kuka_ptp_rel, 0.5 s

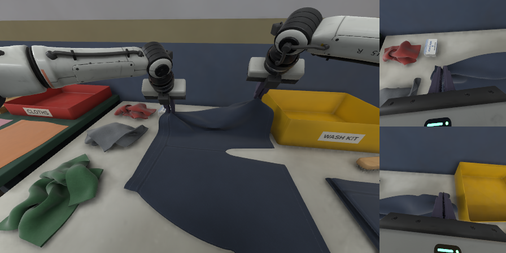R joints 120 38 -106 87 -104 75 -115, 657 -252 174, 64 -17 -75, -25 -97 0, 3. L joints 112 17 -105 75 81 -68 61, 673 77 104, 59 -1 -80, -1 -100 0, 7. Torso joints 205. Base. Head 0 34. Camera 158 0 372, 83 0 -56, 0 -100 0

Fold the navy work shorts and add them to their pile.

R: PTP_REL {A1 5.86, A2 2.72, A3 3.09, A4 6.63, A5 3.94, A6 6.20, A7 0.27}
R: GRIP(0.3)
L: PTP_REL {A1 3.62, A2 3.68, A3 0.06, A4 6.50, A5 1.40, A6 -0.39, A7 0.15}
L: GRIP(7.7)
